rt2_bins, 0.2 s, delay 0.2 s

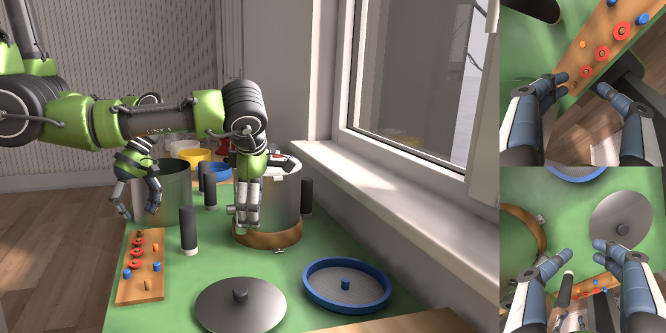R 584 -191 141, 0 0 -100, -40 -92 0, 29, tips 0 -24 145, 12 22 147, -12 22 146. L 344 -16 99, 0 1 -100, -82 -57 -1, 42, tips 0 30 145, 12 -29 147, -12 -29 147. Base. Camera 450 -850 452, 18 94 -29, 98 -19 -1

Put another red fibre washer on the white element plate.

0 128 128 128 128 128 128 197 128 128 128 128 128 128 128 128 128 127 128 127 128 129 128 170 128 128 128 128 128 128 128 128 128 128 128 128
